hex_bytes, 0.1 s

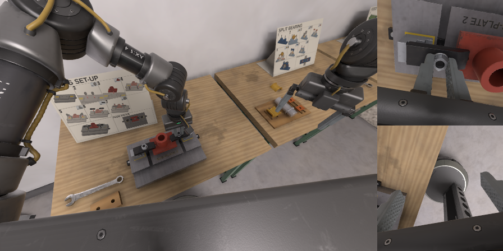R 337 328 255, 0 100 0, 84 0 -55, 110. L -45 527 317, 0 100 0, -94 0 -33, 18. Base. Camera 641, 0 83 56, 100 0 0

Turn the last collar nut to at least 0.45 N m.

800800800800800800000800800800800800800FFA800800800
